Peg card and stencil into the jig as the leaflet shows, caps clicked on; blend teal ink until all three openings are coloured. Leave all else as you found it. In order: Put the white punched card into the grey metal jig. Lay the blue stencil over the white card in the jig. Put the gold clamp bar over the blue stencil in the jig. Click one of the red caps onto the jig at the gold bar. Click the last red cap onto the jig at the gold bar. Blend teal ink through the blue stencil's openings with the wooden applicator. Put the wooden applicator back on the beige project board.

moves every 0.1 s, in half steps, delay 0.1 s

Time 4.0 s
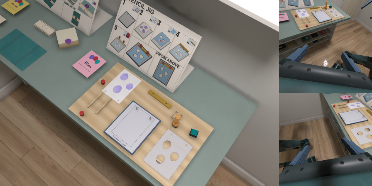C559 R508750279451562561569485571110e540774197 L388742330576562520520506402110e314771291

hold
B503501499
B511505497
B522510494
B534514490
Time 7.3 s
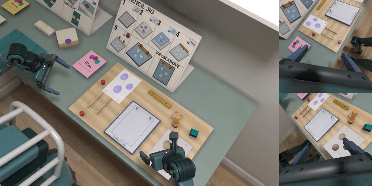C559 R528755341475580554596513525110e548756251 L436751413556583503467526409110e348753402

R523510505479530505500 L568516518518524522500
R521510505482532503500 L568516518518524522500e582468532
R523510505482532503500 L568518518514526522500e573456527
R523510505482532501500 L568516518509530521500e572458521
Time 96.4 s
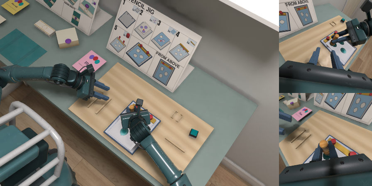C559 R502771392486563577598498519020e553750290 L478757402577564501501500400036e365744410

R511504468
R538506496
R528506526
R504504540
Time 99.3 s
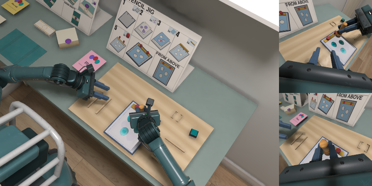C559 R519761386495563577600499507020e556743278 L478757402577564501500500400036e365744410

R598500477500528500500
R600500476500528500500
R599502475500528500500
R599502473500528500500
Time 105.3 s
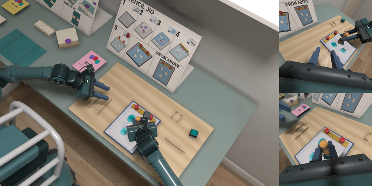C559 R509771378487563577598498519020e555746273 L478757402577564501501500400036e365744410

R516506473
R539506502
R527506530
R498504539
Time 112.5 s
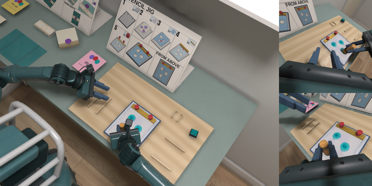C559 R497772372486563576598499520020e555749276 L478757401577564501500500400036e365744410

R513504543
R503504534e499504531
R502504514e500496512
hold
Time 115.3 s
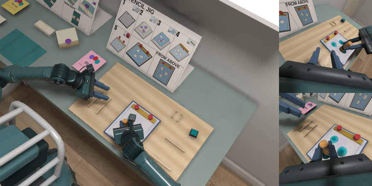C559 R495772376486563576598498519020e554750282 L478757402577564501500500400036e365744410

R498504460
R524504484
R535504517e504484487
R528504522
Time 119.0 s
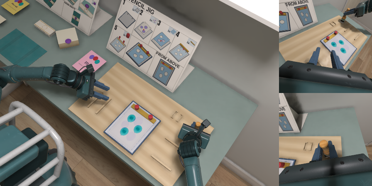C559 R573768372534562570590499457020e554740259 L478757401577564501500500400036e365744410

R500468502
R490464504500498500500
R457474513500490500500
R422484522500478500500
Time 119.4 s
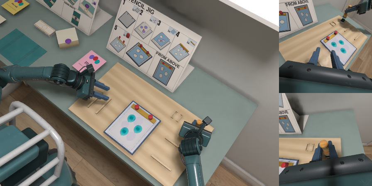C559 R571762373533563570591499458020e555739261 L478757402577564501500500400036e365744410

R407492525500472500500
R401498525500472500500e504500524
R401502525500472500500
R401500525500472500500
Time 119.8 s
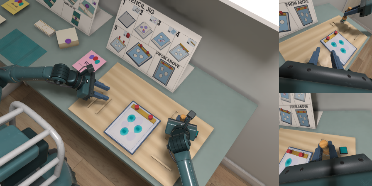C559 R551761378519563575597499477020e555740266 L478757402577564501500500400036e365744410

R401500525500472500500
R401500525500472500500
R401500525500472500500
R400502524500472500500e500506551
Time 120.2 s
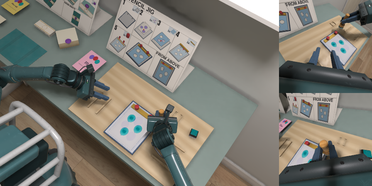C559 R529761384503563578600498498020e556743276 L478757402577564501500500400036e365744410

R402506523500472502500
R408510522500472502500
R437524514500482500500
R469534507500492500500
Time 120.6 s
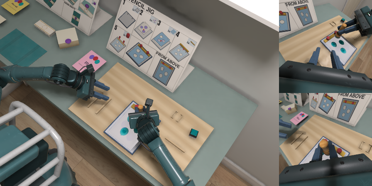C559 R509763389487563577598499518020e555746286 L478757402577564501501500400036e365744410

R488532502
R496526501
R500522500
R498522502
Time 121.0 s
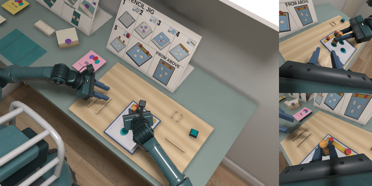C559 R506770390486563576598499520020e554749286 L478757402577564501500500400036e365744410

R493514517
R482504527
R472504502
R471504470
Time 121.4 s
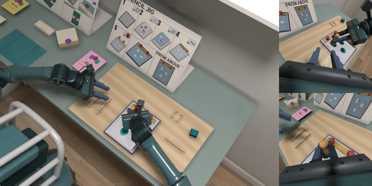C559 R504771393486563576598498519020e553751290 L478757402577564501501500400036e365744410

R500504464
R531504477e510484460
R529504489
R514504496
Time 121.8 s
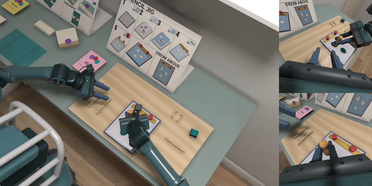C559 R505771387486563577598499519020e554749283 L478757401577564501500500400036e365744410

hold
hold
R508504525
R507504545
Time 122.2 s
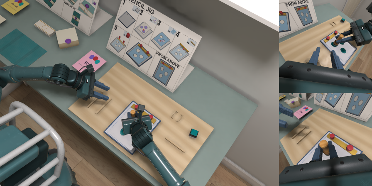C559 R506771387485563577598499520020e554749285 L478757401577564501500500400036e365744410

R482504529
R461504496
R475504469
R506504461
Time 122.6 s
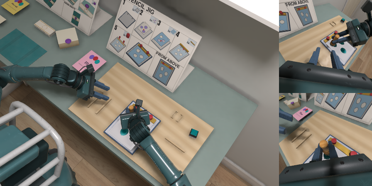C559 R501771391486563577598498519020e553751289 L478757402577564501500500400036e365744410

R531506489
R536506525
R510504537
R478504526e494502537
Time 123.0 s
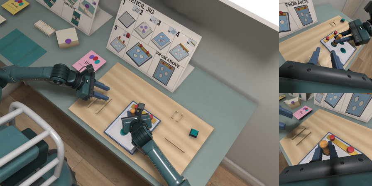C559 R507771391486563576598499520020e553750288 L478757401577564501500500400036e365744410

R466504491
R478504461
R511504468
R538506494
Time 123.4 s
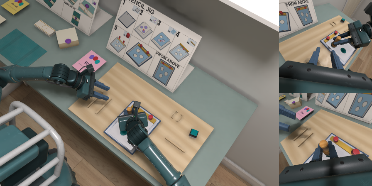C559 R502771388486563577598498519020e554750286 L478757401577564501500500400036e365744410

R528506526
R504504540
R474504516
R463504483
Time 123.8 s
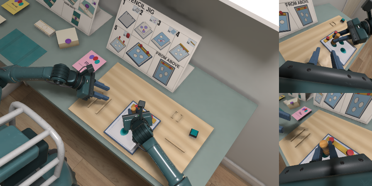C559 R505771393486563576598499519020e553750289 L478757402577564501501500400036e365744410

R487504466
R519506469
R535506501
R530506534
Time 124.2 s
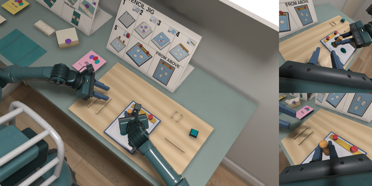C559 R504771387485562577598499520020e554750285 L478757401577564501500500400036e365744410

R497504535e495498535
R467504511
R468504479
R490506459
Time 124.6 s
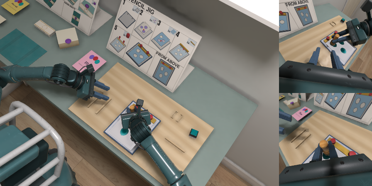C559 R502771392486563577598498519020e553750289 L478757402577564501501500400036e365744410

R519504479
R534504509
R529504516
hold
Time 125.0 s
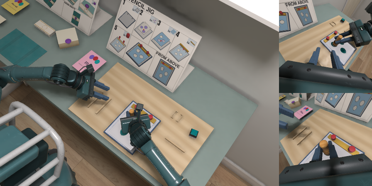C559 R506771389485563576598499520020e554749285 L478757402577564501500500400036e365744410

hold
hold
R502494500
R502482500
R500468500
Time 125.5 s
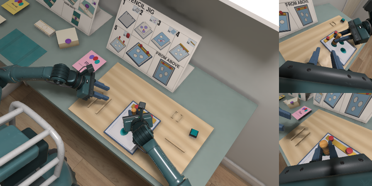C559 R507771389486563576598499519020e554748286 L478757402577564501500500400036e365744410

R504462499500502500500
R525462494500508500500
R549464488500514500500
R574478482500520500500
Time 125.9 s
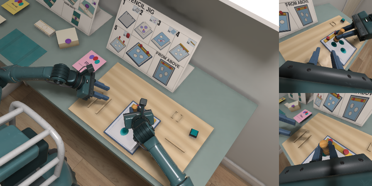C559 R510763388489563577599499515020e555745284 L478757402577564501500500400036e365744410

R592492480500526500500e506482446
R600500476500528500500e504480445
R599500475500528500500
R597502475500526500500
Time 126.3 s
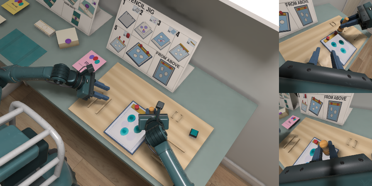C559 R530761384503563578600499497020e556741272 L478757401577564501500500400036e365744410

R597502475500526500500
R599500475500528500500
R599500475500528500500
R597500475500528500500
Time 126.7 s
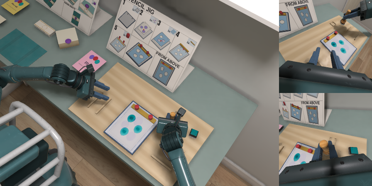C559 R551761378519563575597499476020e555740264 L478757402577564501500500400036e365744410

R595502475500528498500
R581512477500524498500
R560522483500518500500
R533526491
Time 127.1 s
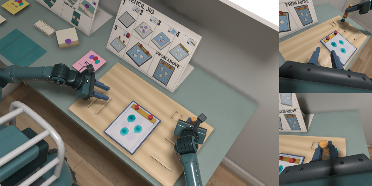C559 R570762373532563571591499459020e554739260 L478757402577564501500500400036e365744410

R512524498
R500526500
R498526500
R498516500
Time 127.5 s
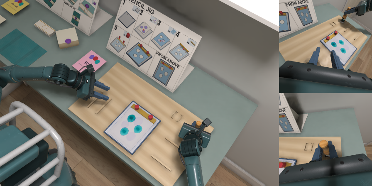C559 R573768372534563570590499457020e554741259 L478757402577564501500500400036e365744410

hold
hold
hold
hold
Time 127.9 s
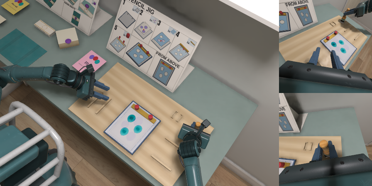C559 R573768372534562570590499457020e554741259 L478757401577564501500500400036e365744410

hold
hold
R500496500
R498484500
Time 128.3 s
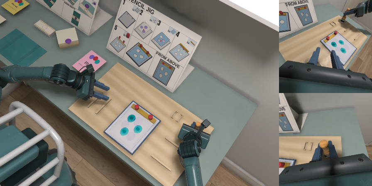C559 R573768372534562570590499457020e554741259 L478757401577564501500500400036e365744410

R486476502500496500500
R466480505500490500500
R438490506500480500500e500490498
R414500507500472500500e499492496
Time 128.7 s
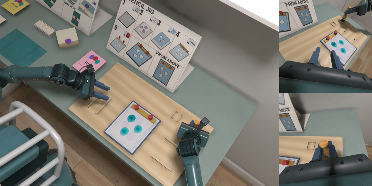C559 R568764373530563572592499462020e554739259 L478757402577564501500500400036e365744410

R402504509500470500500e500500502
R400508509500470502500e501502508
R400506507500468500500e502504510
R400504507500468500500
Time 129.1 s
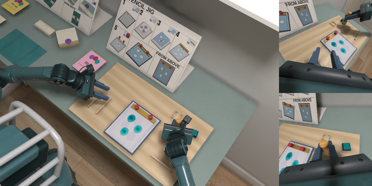C559 R547766375514563576599499483020e555740260 L478757402577564501500500400036e365744410

R402504507500470500500
R402506507500470500500
R402506507500468500500
R406506506498470500500
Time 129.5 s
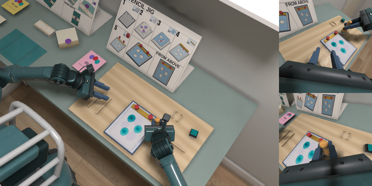C559 R525767376496563578600498506020e555742266 L478757402577564501500500400036e365744410

R438510504498480502500
R470516501500490502500
R492522499
R496522503
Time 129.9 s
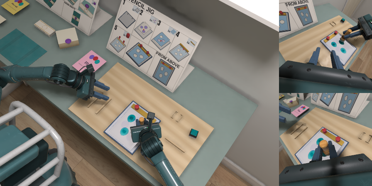C559 R513770377486563576598499519020e555745269 L478757401577564501500500400036e365744410

R490514516
R477504522
R471504496e500502514
R474504466e501492480
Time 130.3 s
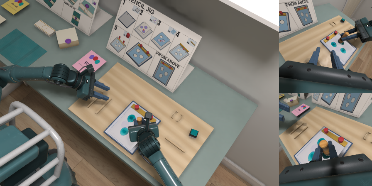C559 R510771380486563576598499519020e555746273 L478757402577564501500500400036e365744410

R507504467e500486462
R535504489
R534504521
R515504542
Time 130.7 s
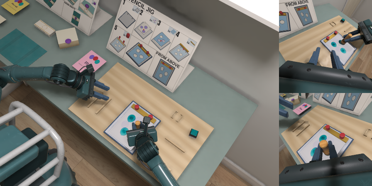C559 R512771375485563576598499519020e555744269 L478757401577564501500500400036e365744410

R503504534
R500504514
hold
hold
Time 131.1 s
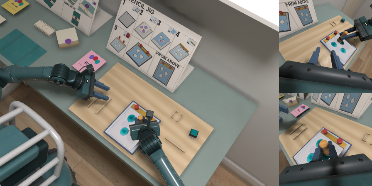C559 R513771381486563576598499519020e555746273 L478757401577564501500500400036e365744410

R478504489
R460504476
R478504463
R513504464
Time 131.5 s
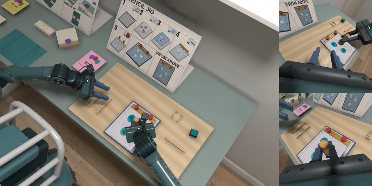C559 R508771376486563577598499519020e555746271 L478757402577564501500500400036e365744410

R534504495
R535504531
R504504536
R471504519
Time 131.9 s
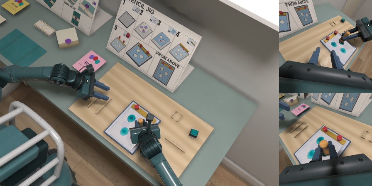C559 R513771379486563576598499519020e555746271 L478757402577564501501500400036e365744410

R467504485
R484504460
R518504471e500480462
R539504502
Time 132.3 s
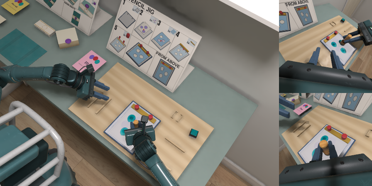C559 R510771375486563577598499519020e555745268 L478757401577564501500500400036e365744410

R527504530
R496504539
R471504511
R466504475
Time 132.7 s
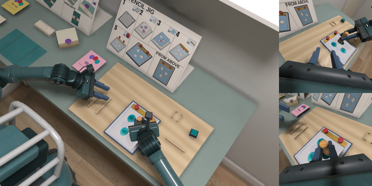C559 R510771380486563576598499519020e555746273 L478757402577564501501500400036e365744410

R492504463
R525504476
R536504511
R524504539
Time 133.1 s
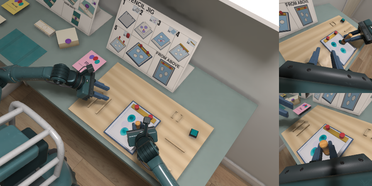C559 R512771376485563576598499519020e555745268 L478757401577564501500500400036e365744410

R490504530
R464504504
R472504474
R498504460
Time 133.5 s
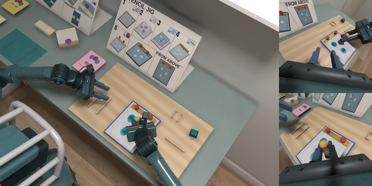C559 R508771377486563577598499519020e555747272 L478757402577564501500500400036e365744410

R524504482
R532504513e502490498
R525504520
R511504508
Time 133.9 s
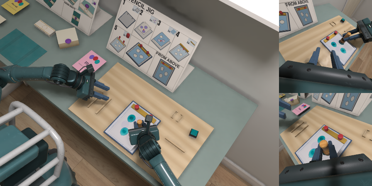C559 R513771377485563576598499520020e555744269 L478757402577564501500500400036e365744410

hold
R504504501
R504502501
R502494502
R504482499
